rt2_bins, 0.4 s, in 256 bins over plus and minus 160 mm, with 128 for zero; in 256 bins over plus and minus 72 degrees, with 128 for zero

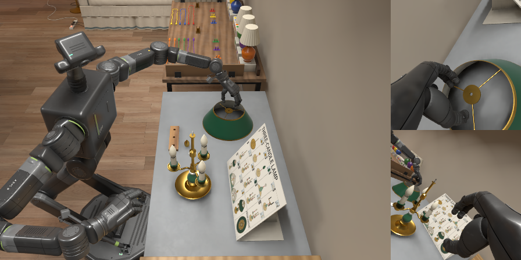R 332 -373 340, 35 54 -76, 41 64 65, 49, tips 15 15 124, 24 79 125, 6 78 125, -10 40 66, -22 39 60. L 579 465 133, 0 0 -100, -92 39 0, 54, tips 15 -13 124, 24 -81 125, 6 -81 125, -10 -40 66, -21 -39 59. Base. Camera 612 -890 1197, -12 72 -69, 99 16 0

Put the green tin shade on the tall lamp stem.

0 128 128 128 128 128 128 125 128 128 128 128 128 128 128 128 128 128 128 128 128 128 128 128 123 128 128 128 128 130 128 125 128 128 129 128 128 130 128 128 128 128 128 128 128 128 128 128
